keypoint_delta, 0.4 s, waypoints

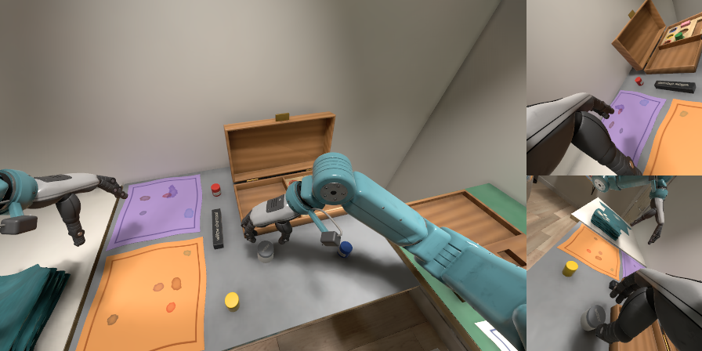R 10 429 240, 0 100 0, -99 0 14, 51, tips 15 14 125, 21 80 125, 4 80 125. L -342 354 251, 0 100 0, -19 0 -98, 96, tips 15 12 123, 21 -106 124, 4 -106 125. Base. Head -14 43. Camera 523, 0 69 73, 100 0 0

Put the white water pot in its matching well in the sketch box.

R500504500505499500496499501t500499500i500501500m500501500 L501500500
